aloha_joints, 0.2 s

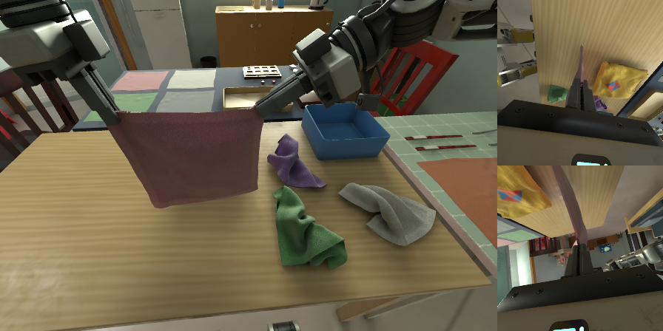R joints 132 51 -127 112 -19 43 116, 404 -63 1072, 1 82 -58, -100 2 0, 2. L joints 106 47 -79 103 111 -102 -30, 410 174 1069, 0 -14 -99, 100 -2 0, 3. Torso joints 359. Base. Head -6 46. Camera 120 -8 1233, 69 -7 -72, -10 -99 0
[1.851, 0.823, -1.384, 1.797, 1.932, -1.781, -0.529, 0.03, 2.303, 0.884, -2.208, 1.955, -0.327, 0.742, 2.029, 0.02, 0.359, 0.000, 0.000, 0.000, -0.101, 0.798]

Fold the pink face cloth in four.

[1.851, 0.824, -1.384, 1.798, 1.931, -1.781, -0.531, 0.00, 2.305, 0.885, -2.209, 1.956, -0.328, 0.740, 2.031, 0.00, 0.359, 0.000, 0.000, 0.000, -0.102, 0.798]
